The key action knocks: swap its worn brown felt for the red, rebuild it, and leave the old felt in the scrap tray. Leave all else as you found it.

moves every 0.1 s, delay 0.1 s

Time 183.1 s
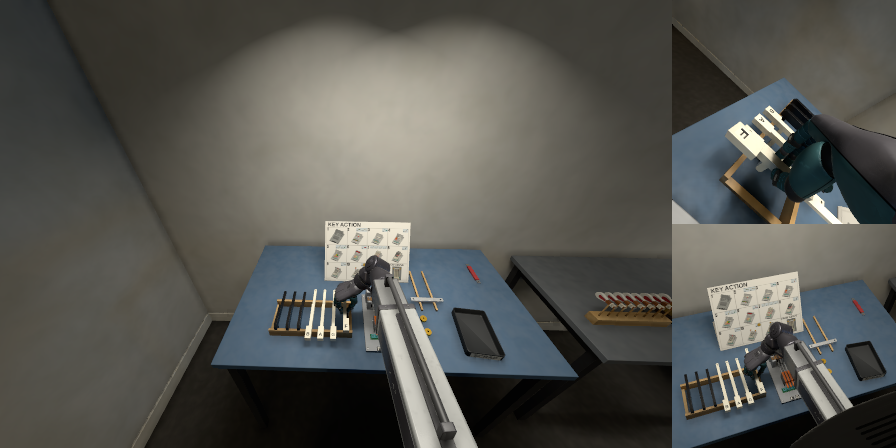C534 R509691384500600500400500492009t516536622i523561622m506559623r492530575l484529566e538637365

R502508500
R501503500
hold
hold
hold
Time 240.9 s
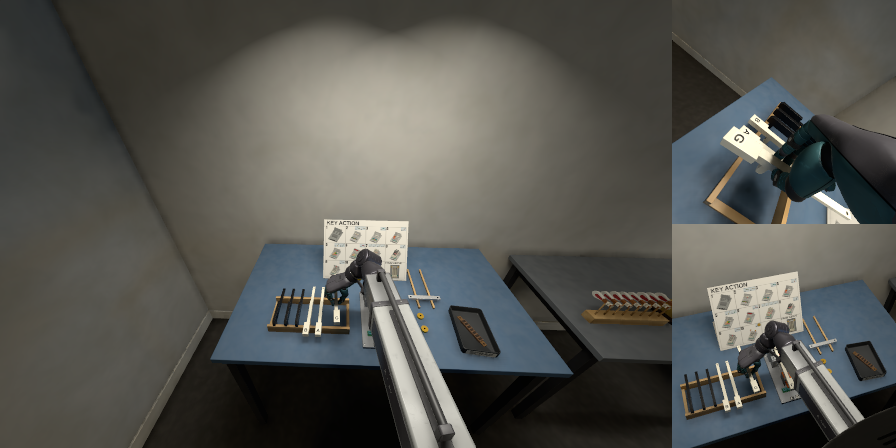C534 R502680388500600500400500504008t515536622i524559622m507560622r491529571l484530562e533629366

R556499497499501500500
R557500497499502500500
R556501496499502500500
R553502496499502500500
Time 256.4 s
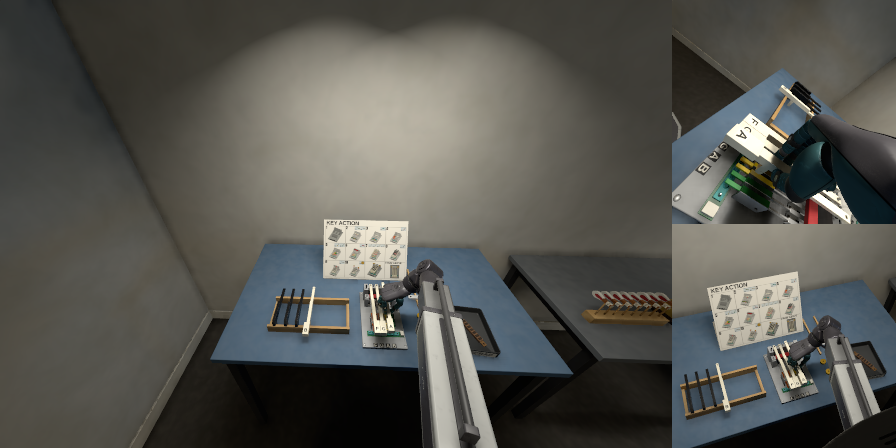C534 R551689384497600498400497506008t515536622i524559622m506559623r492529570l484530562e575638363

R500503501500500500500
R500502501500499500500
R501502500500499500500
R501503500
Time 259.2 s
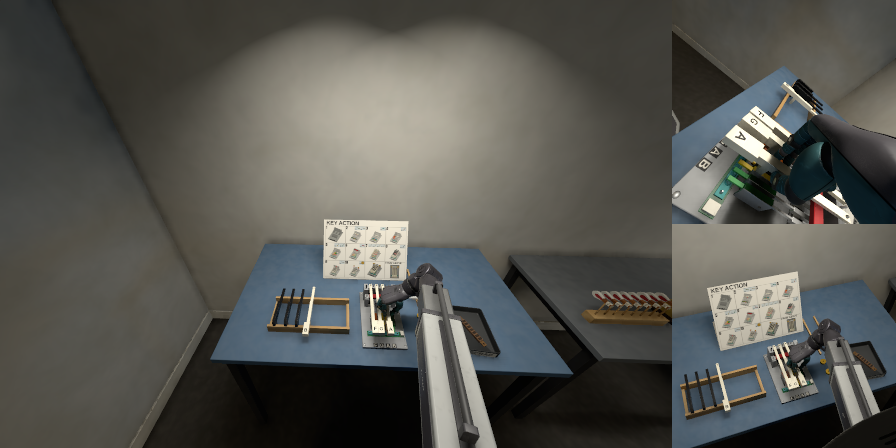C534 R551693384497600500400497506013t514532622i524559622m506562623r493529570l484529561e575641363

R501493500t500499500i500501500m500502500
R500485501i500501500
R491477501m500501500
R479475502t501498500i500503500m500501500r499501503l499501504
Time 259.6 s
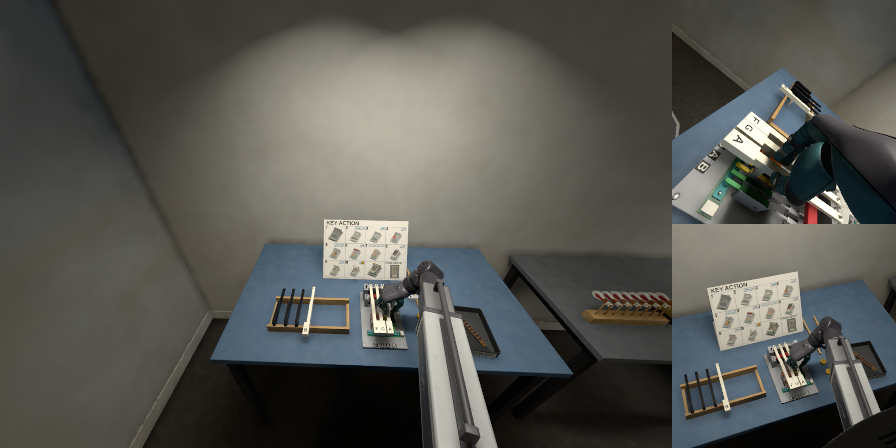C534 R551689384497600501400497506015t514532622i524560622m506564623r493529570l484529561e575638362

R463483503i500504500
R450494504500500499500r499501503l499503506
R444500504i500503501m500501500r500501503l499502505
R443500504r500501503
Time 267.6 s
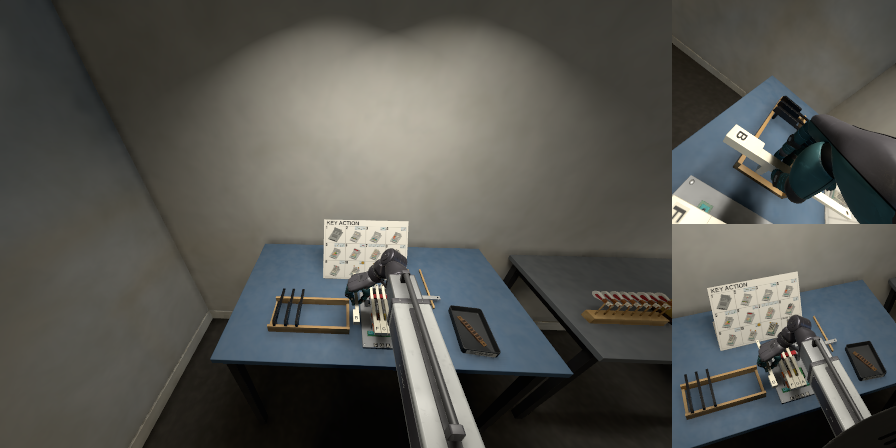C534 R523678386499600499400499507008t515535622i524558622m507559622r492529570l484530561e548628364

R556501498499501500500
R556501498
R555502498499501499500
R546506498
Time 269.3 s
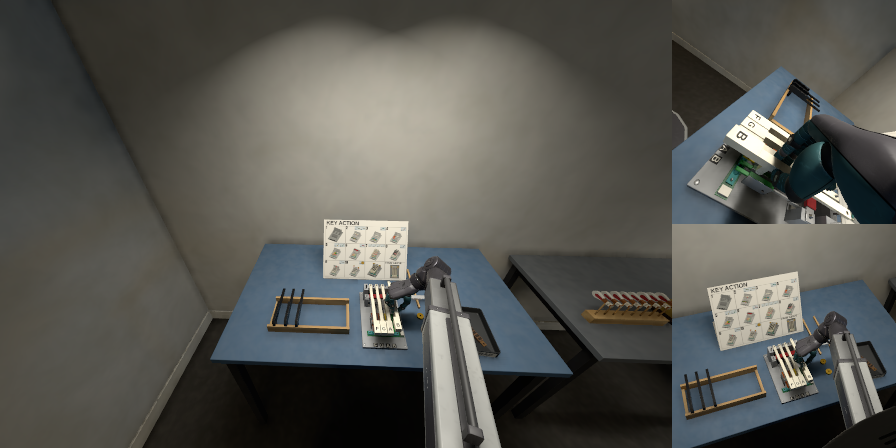C534 R558687384498600494400498509008t515535622i524558622m507559622r492529570l484530561e580636364

R500503500
R500503500
R501503500
R501502501
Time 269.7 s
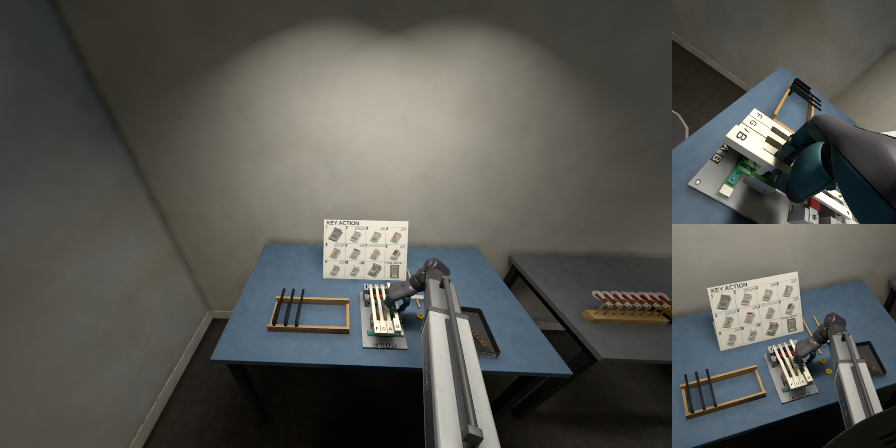C534 R558689384498600494400499509008t515535622i524558622m507559622r492529570l484530561e580637365

R501502501
R500502501
R500502501
R500502501
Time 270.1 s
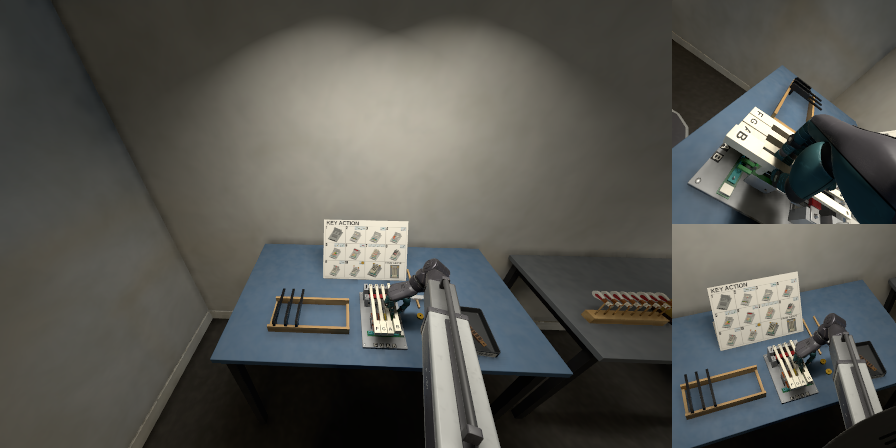C534 R558690384498600494400499509008t515535622i524558622m507559622r492529570l484530561e580638365

R500503500500499500500
R500504500
R501504500501500500500
R501504500502501500500
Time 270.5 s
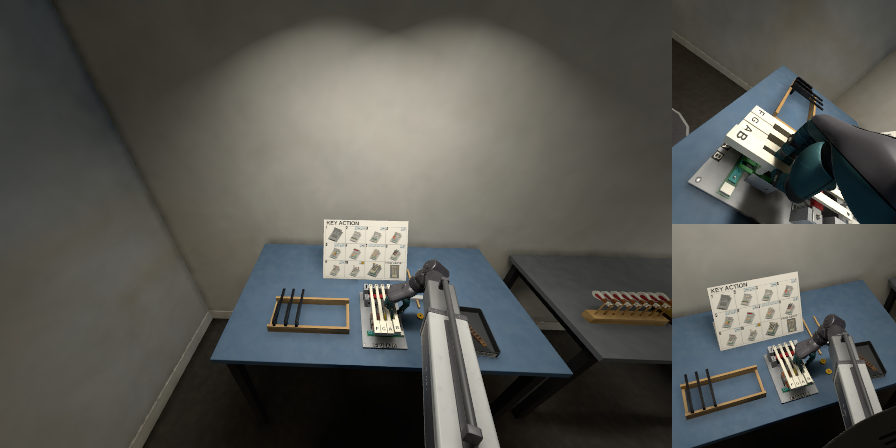C534 R558691384498600494400499508008t515535622i524558622m507559622r492529570l484530561e580639365

R500504500
R500503501501500500500
R500502501
hold
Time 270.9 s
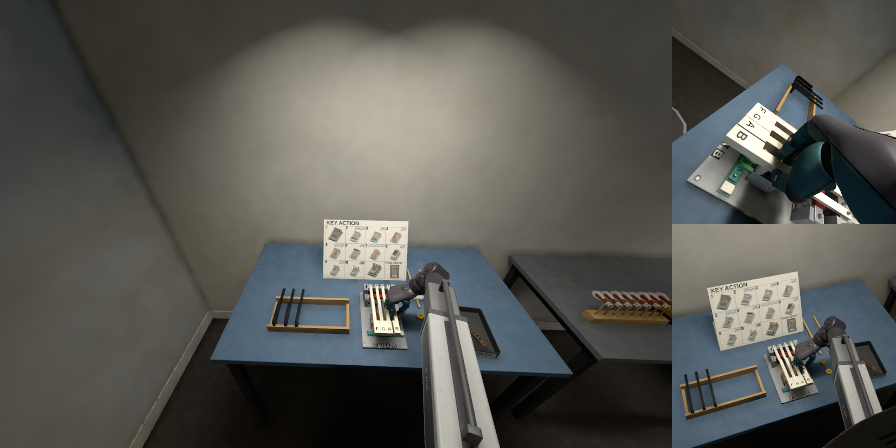C534 R558692384498600496400498509008t515535622i524558622m507559622r492529570l484530561e580640364

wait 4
Rt501506498i499496499m500497499r500500499l500500501
Rt500499500i500501500m500499500r500501500l500501500
Rm500501500r500500499l501500500
Rr500500499l501500500
Rt500500499i500501501m500502500r500499500
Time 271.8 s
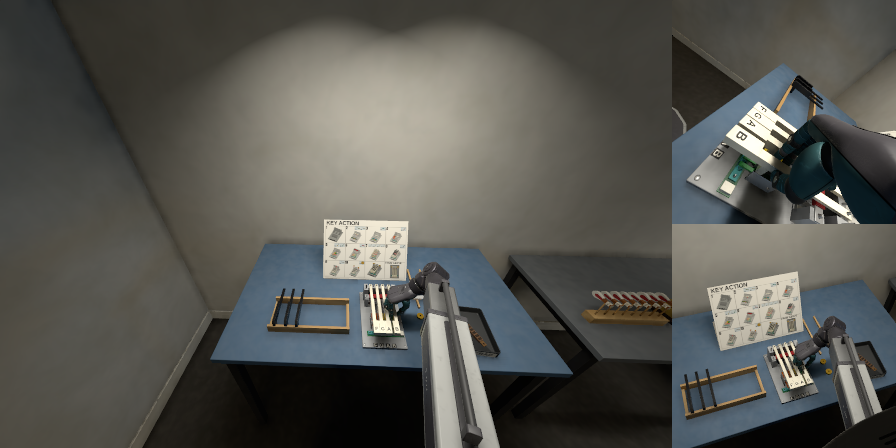C534 R558693384498600496400498509011t515534622i524559622m507560622r492529571l484531561e580640364

Rt500499500
Rt500498500i500501501m500502500
Rt500499500r500500499
Ri500501500r500501500l500500501
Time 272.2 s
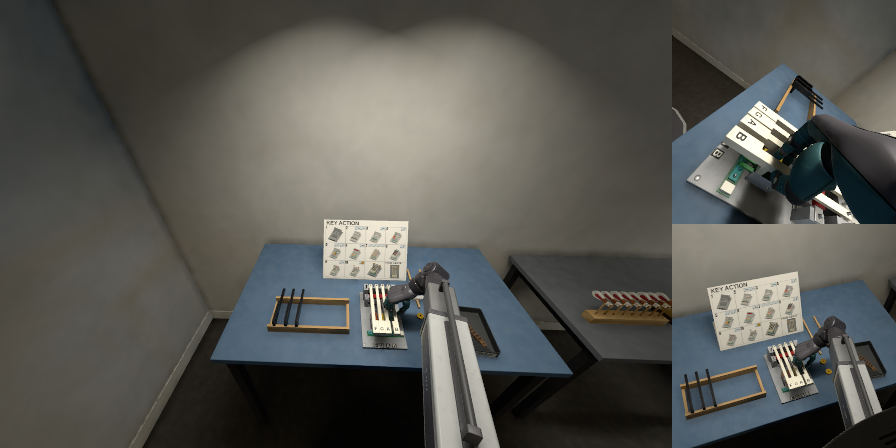C534 R558692384498600496400498509013t515533622i524560622m507562622r492528571l484530561e580640364

hold
hold
R501494500t500498500i500502500m500502500r500500499
R501486500i500502500
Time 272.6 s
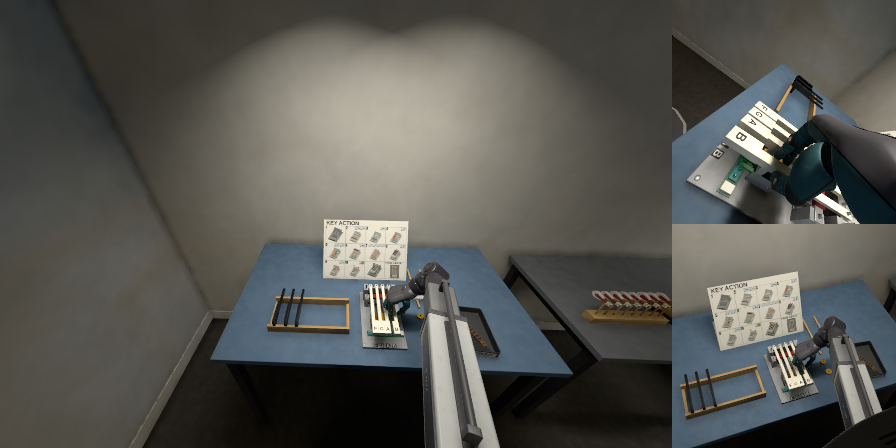C534 R558692384498600496400498509015t515532621i524561623m507563622r492529572l484530562e580640364

R494478501i500503500r499500502l499500503
R484475503r499501503
R468482504501499500500r499502504l499502505
R454494505i500501500r500501503l499501505
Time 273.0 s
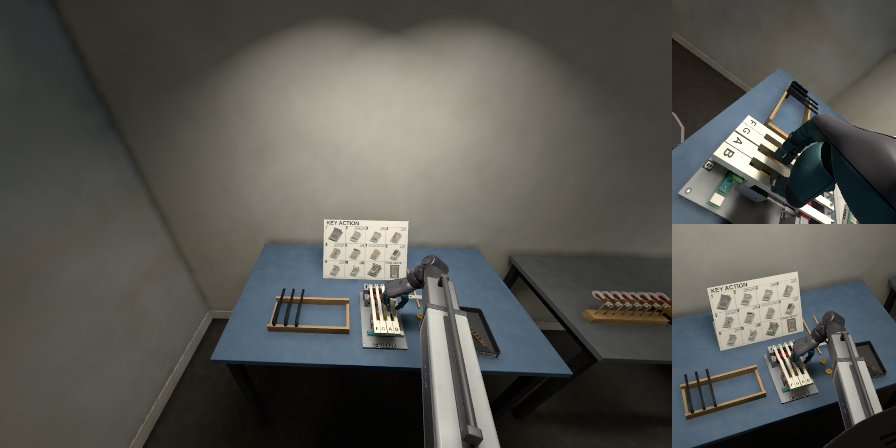C534 R553683385498600497400499509019t515531621i524564623m507564622r491530574l483530564e577634364

R448500506r500501503
R447501506500500500500l500501502
R447500506501499500500l500501502
R447500505l500501502
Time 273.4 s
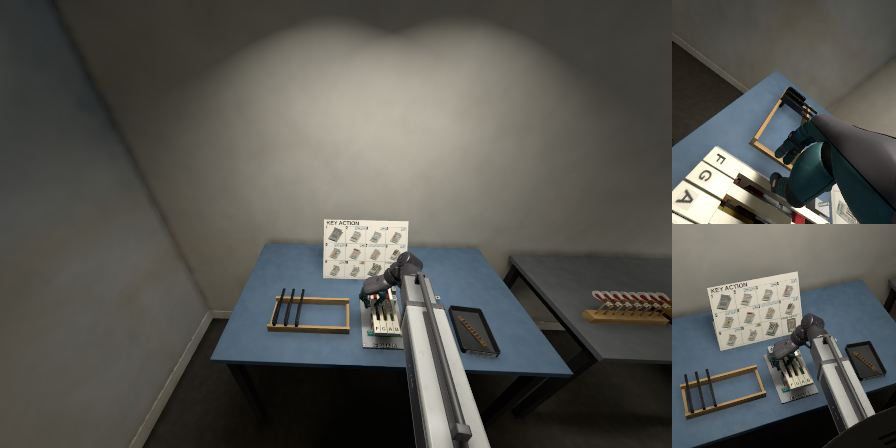C534 R532683387499600497400500508019t515531621i524565623m507564622r491531577l482531568e560632365

R447500505l500501502
R447501506501499500500l500501502
R447501506
R448500506
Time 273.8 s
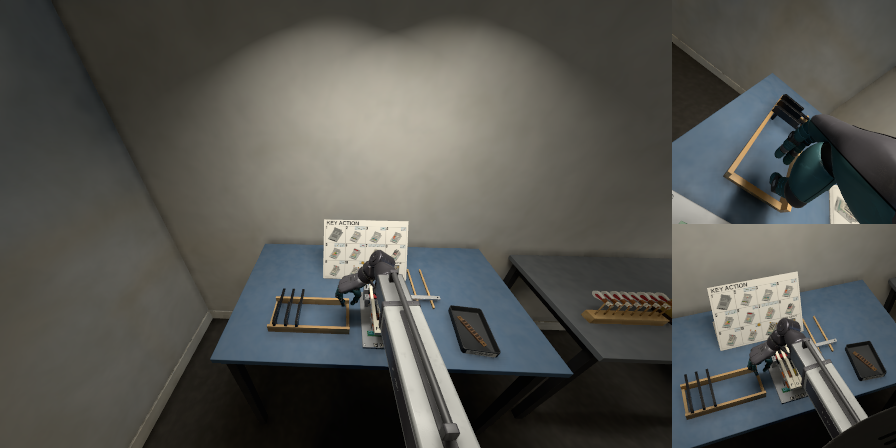C534 R509683389500600498400500506019t515531621i524565623m507564622r491531578l482532570e541632367

R448500506501499501500
R447501506
R447501506
R447501506501500501500
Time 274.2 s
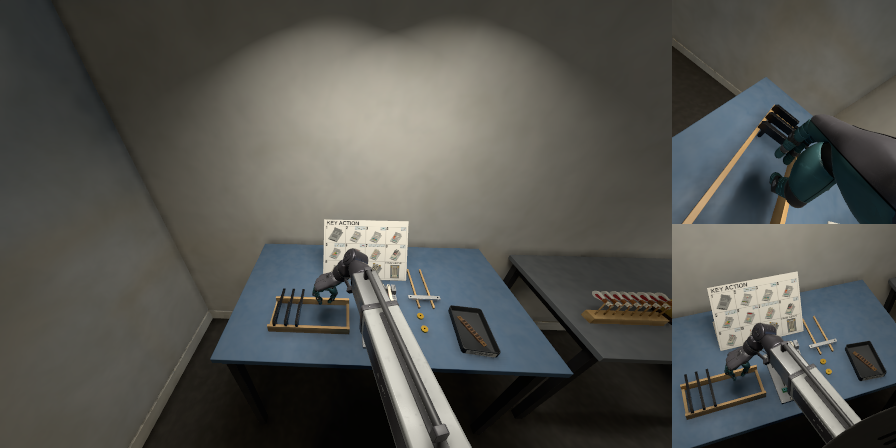C534 R487683391500600499400500505019t515531621i524565623m507564622r491531578l482532570e522632370

R448501506501499500500
R451504506
R466515504
R482525502501500501500
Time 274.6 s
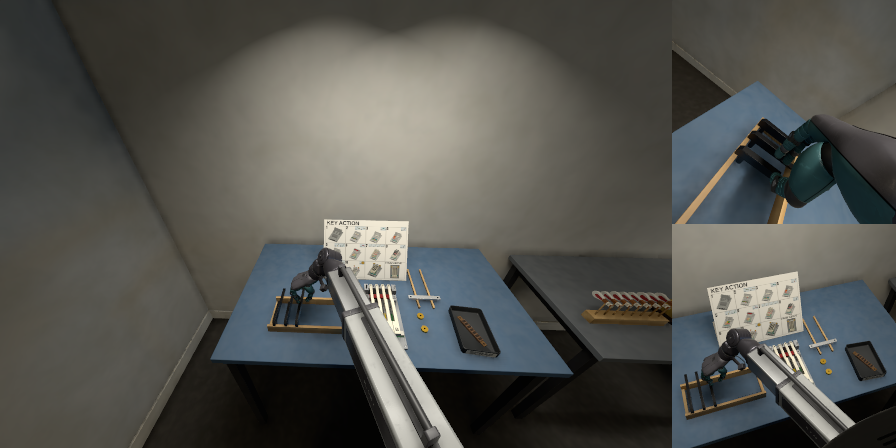C534 R465684393501600500400501504019t515531621i524565623m507564622r491531578l482532570e503632373

R494523501
R499516501
R501507501
hold
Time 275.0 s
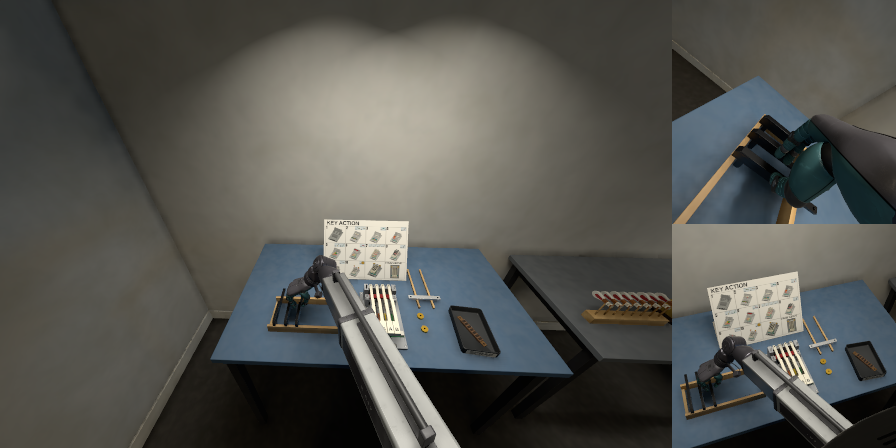C534 R462693394501600500400501504019t515531621i524565623m507564622r491531578l482532570e499640373

hold
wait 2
R500509501
R500516501
R500517501
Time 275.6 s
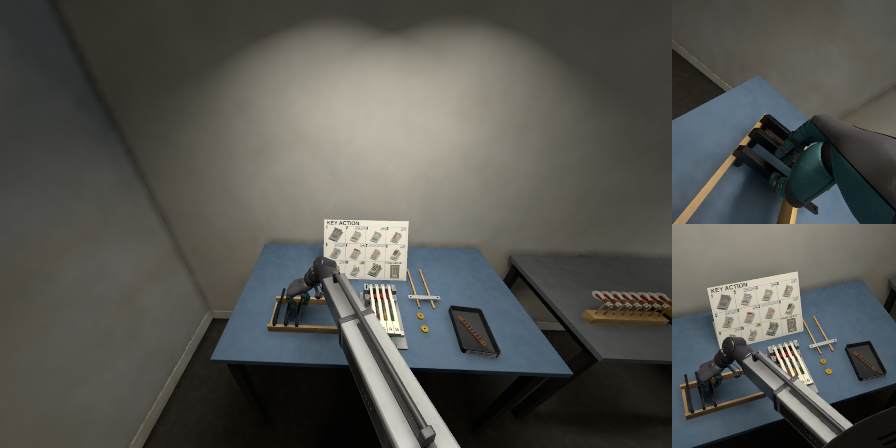C534 R462694394500600501400500504019t515531621i524565623m507564622r491531578l482532570e499641373

R501513501
R501508500
hold
hold
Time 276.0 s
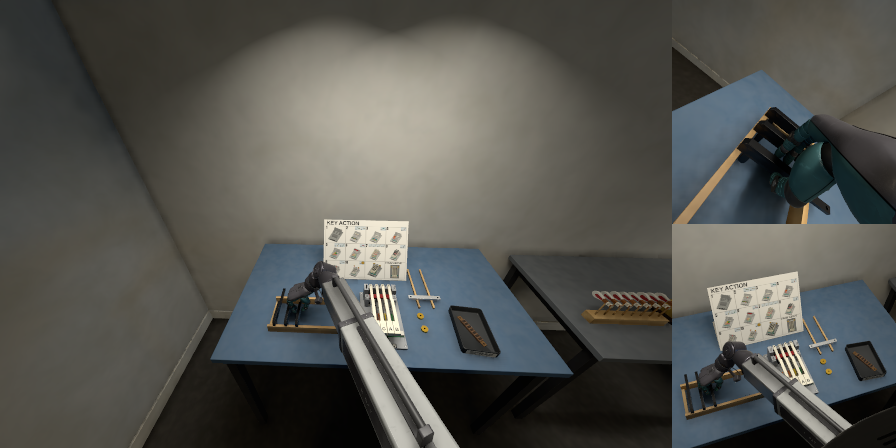C534 R462700394500600500400500504019t515531621i524565623m507564622r491531578l482532570e499646373

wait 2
Rt500502500i500498500m499498500
Rt500504501i500496500m499496501
hold
Rt500504500i500496499m500496500
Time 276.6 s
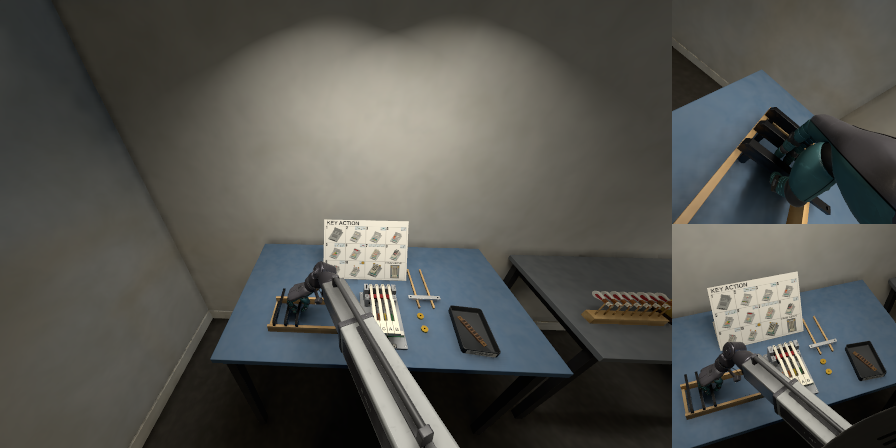C534 R462700394500600501400500504016t515532622i524563623m506563623r491531578l482532570e499646373

Rt500505500i500496499m500494500
Rm500494500
Rt500499500i500499500m500499500
Rt501504498i500503501m500498498
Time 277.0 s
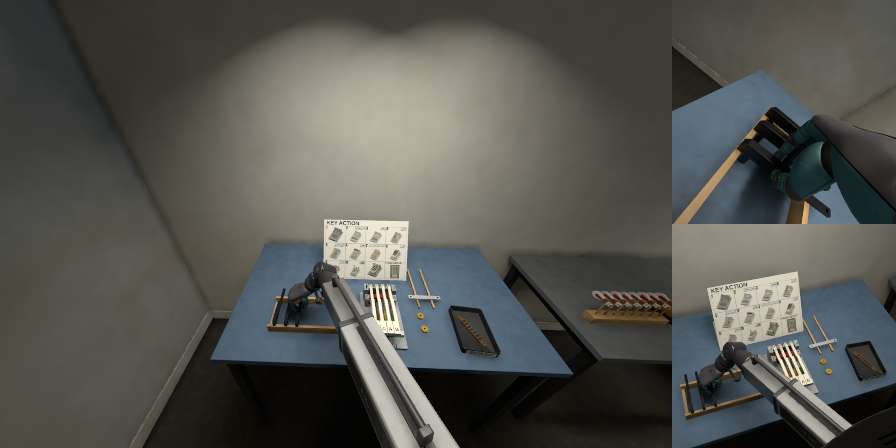C534 R462700394500600501400500504008t515535623i524559622m506558624r491531578l482532570e499646373

Rt501509496i499501500m500496497r500499497l501499498
Rt501514495i499498500m500493497r500499496l501499496
Rt501511496i499496499r500499496l502499496
Ri499495499r500499496l502500496
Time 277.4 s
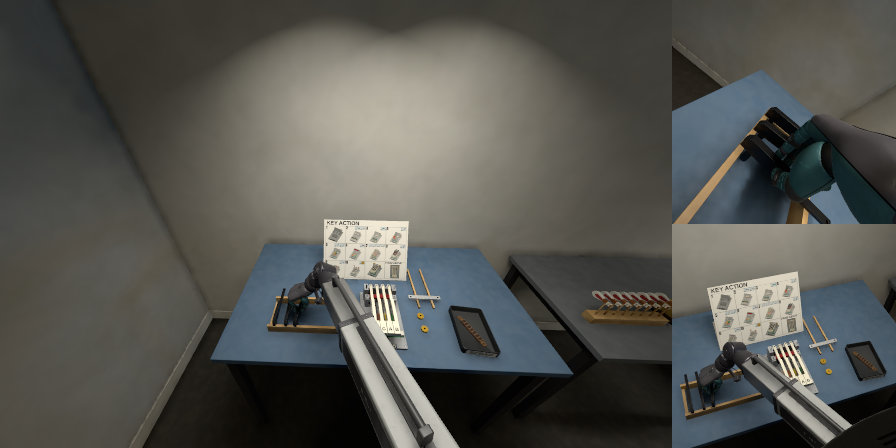C534 R462700394500600501400500504007t516537621i523561623m506558623r492531576l482532568e499646373

Rt500509497r500499496l502500496
Rm499493497r500499496l501499496
Rr500499496l500499496
Rt500510496l501499500
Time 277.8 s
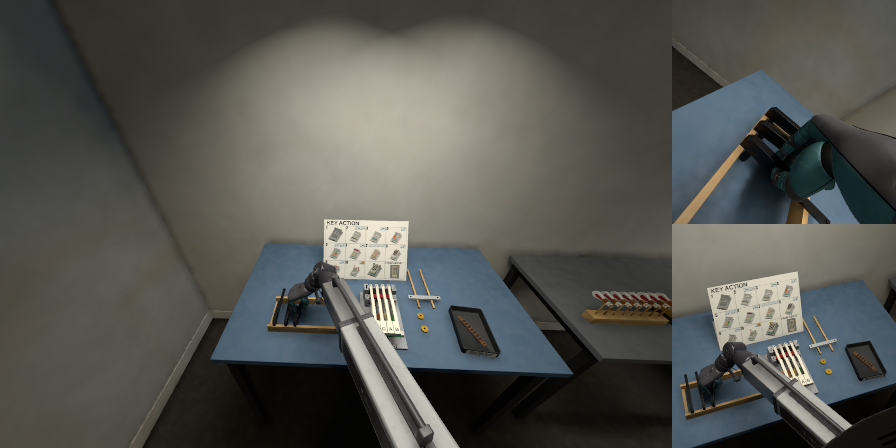C534 R462700394500600501400500504007t516537622i523560622m507558623r492530572l484531563e499646373

hold
hold
Rl501500502
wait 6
R501490501
R501479501
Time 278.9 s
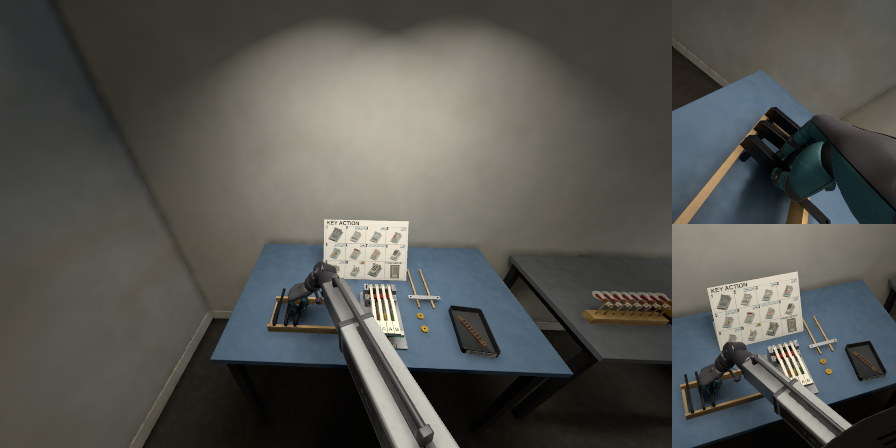C534 R462700394500600501400500504007t516537621i523560622m506558623r492529571l484530562e499646373

R501469500
R501465500
R501472501
R501482501
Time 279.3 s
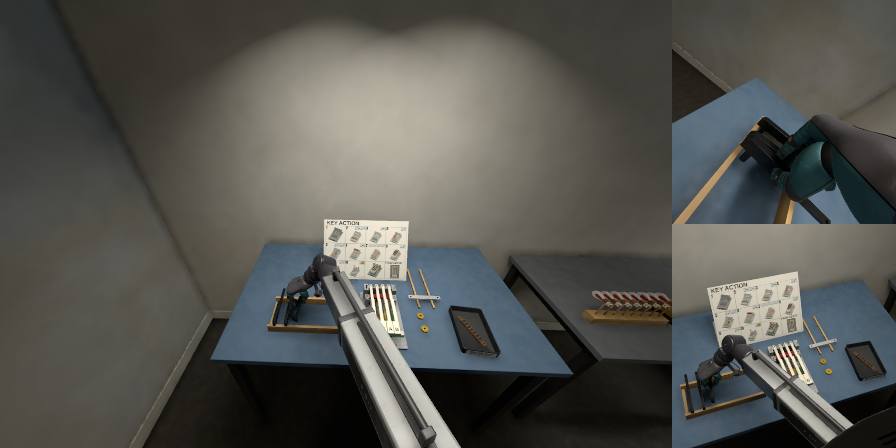C534 R462688394501600501400500504007t516537621i523560622m506558623r492529571l484530562e499636373

R501491501
hold
hold
hold
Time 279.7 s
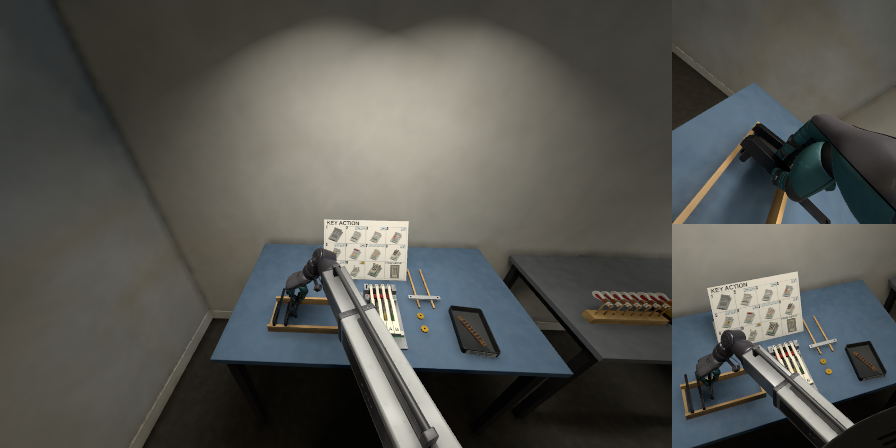C534 R462683394500600501400500504007t516537621i523560622m506558623r492529571l484530562e499632373

R502490500
R506480500500499501500
R519474500
R533474501499498501500
